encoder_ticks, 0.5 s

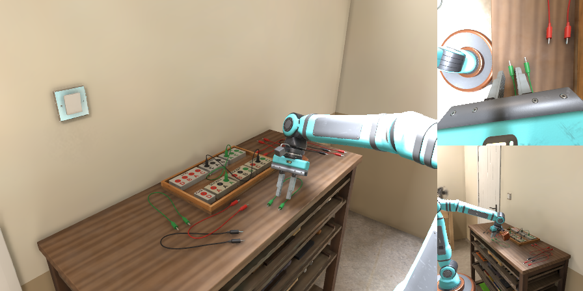R joints 7 -12 119 22 89 53, 470 36 49, -20 40 -89, 89 45 0, 24. Base. Camera -187 695 632, 77 -48 -41, -54 -84 -1
2124,1908,3398,2299,3064,2652,24,0,0,2048

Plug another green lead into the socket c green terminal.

2124,1917,3429,2300,3025,2638,24,0,0,2048
